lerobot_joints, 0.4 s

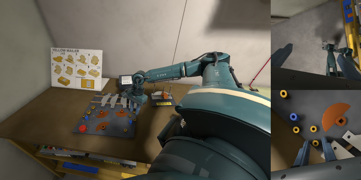R joints 99 81 -119 108 -83 66 -69, 374 -374 27, -1 21 -98, 100 5 0, 29. L joints -14 126 26 88 125 -99 14, 402 420 359, 0 0 -100, 0 -100 0, 110. Torso joints 375. Base. Head -48 37. Camera 87 -65 497, 53 -59 -60, -74 -67 0
{"right_j1.pos": 99.2, "right_j2.pos": 80.9, "right_j3.pos": -118.8, "right_j4.pos": 108.3, "right_j5.pos": -83.1, "right_j6.pos": 66.2, "right_j7.pos": -69.5, "right_grip.pos": 27, "left_j1.pos": -13.7, "left_j2.pos": 126.1, "left_j3.pos": 26.2, "left_j4.pos": 88.2, "left_j5.pos": 125.1, "left_j6.pos": -98.8, "left_j7.pos": 13.7, "left_grip.pos": 100, "t1.pos": 374.5, "forward.pos": 0.0, "left.pos": 0.0, "turn_left.pos": 0.0, "pan.pos": -48.0, "tilt.pos": 36.9}

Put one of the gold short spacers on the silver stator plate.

{"right_j1.pos": 99.2, "right_j2.pos": 80.9, "right_j3.pos": -118.8, "right_j4.pos": 108.5, "right_j5.pos": -83.1, "right_j6.pos": 66.3, "right_j7.pos": -69.8, "right_grip.pos": 7, "left_j1.pos": -13.7, "left_j2.pos": 126.1, "left_j3.pos": 26.2, "left_j4.pos": 88.2, "left_j5.pos": 125.1, "left_j6.pos": -98.8, "left_j7.pos": 13.7, "left_grip.pos": 100, "t1.pos": 374.5, "forward.pos": 0.0, "left.pos": 0.1, "turn_left.pos": 0.0, "pan.pos": -48.0, "tilt.pos": 36.9}
